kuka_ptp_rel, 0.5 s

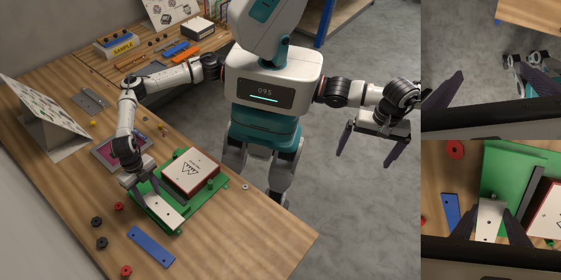R joints 81 54 -79 83 -87 84 -40, 537 -297 78, 6 21 -97, -93 36 2, 56. L joints 157 78 -117 123 123 -115 49, 280 350 289, 0 0 -100, 0 -100 0, 128. Torso joints 375. Base. Camera 972 124 1026, -61 -25 -75, -35 94 -2

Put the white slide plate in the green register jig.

R: PTP_REL {A1 0.19, A2 4.76, A3 1.10, A4 1.13, A5 1.19, A6 1.64, A7 -3.41}
R: GRIP(47.2)
L: PTP_REL {A1 -0.04, A2 0.02, A3 -0.02, A4 -0.04, A5 -0.05, A6 0.00, A7 -0.07}
